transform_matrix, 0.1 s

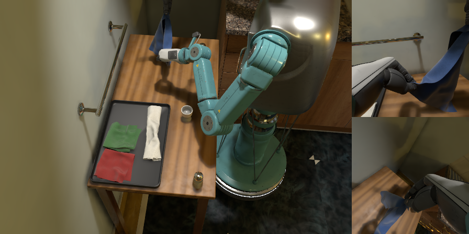R 516 -79 307, 0 28 -96, 26 -93 -27, 0, tips 15 44 122, 21 55 125, 5 54 124. L 480 45 164, 40 -49 -77, -87 -47 -15, 0, tips 13 -39 125, 18 -49 125, 5 -48 125. Base. Camera 83 983 1107, 20 -56 -81, -94 -34 0
right matrix: 0.966 0.258 -0.004 0.516 0.249 -0.928 0.278 -0.079 0.068 -0.270 -0.961 0.307; gripper: 0.000; thumb: 0.015 0.044 0.122; index: 0.021 0.055 0.125; middle: 0.005 0.054 0.124
left matrix: 0.287 -0.871 0.398 0.480 -0.735 -0.467 -0.492 0.045 0.614 -0.151 -0.774 0.164; gripper: 0.000; thumb: 0.013 -0.039 0.125; index: 0.018 -0.049 0.125; middle: 0.005 -0.048 0.125
base: 0.000 0.000 0.000

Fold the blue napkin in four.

right matrix: 0.968 0.249 -0.034 0.510 0.245 -0.906 0.346 -0.080 0.055 -0.344 -0.937 0.302; thumb: 0.017 0.057 0.117; index: 0.020 0.044 0.120; middle: 0.005 0.051 0.123
left matrix: 0.280 -0.882 0.380 0.472 -0.801 -0.433 -0.414 0.057 0.529 -0.188 -0.827 0.174; thumb: 0.017 -0.061 0.116; index: 0.020 -0.035 0.118; middle: 0.005 -0.042 0.122
